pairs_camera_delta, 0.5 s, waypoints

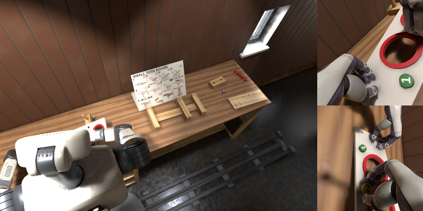R -563 268 1299, 25 40 88, -95 -6 30, 18, tips 15 28 124, 23 62 125, 6 59 125, -10 43 56, -22 42 51. L -740 286 1342, 22 45 87, -19 89 -41, 14, tips 15 -32 125, 21 -61 125, 4 -62 125, -12 -62 121, -27 -64 109. Base. Camera 1362, 6 -54 -84

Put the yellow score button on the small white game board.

R: position x=-1 y=-1 z=+1 rotation rx=-0.1 ry=+0.0 rz=+0.0 grip=+7 thumb thumb_x=+0 thumb_y=-5 thumb_z=+0 index index_x=+0 index_y=+4 index_z=+0 middle middle_x=+0 middle_y=+4 middle_z=+0 ring ring_x=+0 ring_y=+0 ring_z=+0 little little_x=+0 little_y=+0 little_z=+0 | L: position x=+1 y=+3 z=+4 rotation rx=+0.1 ry=+0.0 rz=+0.0 grip=-1 thumb thumb_x=-3 thumb_y=-1 thumb_z=+0 index index_x=+0 index_y=-1 index_z=+0 middle middle_x=+0 middle_y=+1 middle_z=+0 | base forward=+0 left=+0 turn_left=+0.0
